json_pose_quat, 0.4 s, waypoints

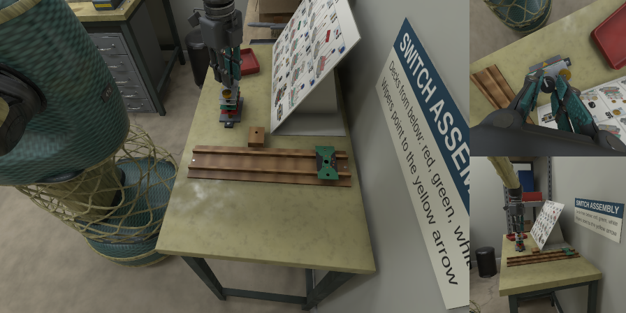R 550 5 125, 0 0 -100, 67 74 -1, 25. Camera 643 -550 521, -11 59 -80, 99 7 -8
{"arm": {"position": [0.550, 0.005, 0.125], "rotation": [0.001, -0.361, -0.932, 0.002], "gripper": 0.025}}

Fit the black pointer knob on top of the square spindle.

{"arm": {"position": [0.551, 0.005, 0.121], "rotation": [0.001, -0.361, -0.933, 0.001], "gripper": 0.000}}
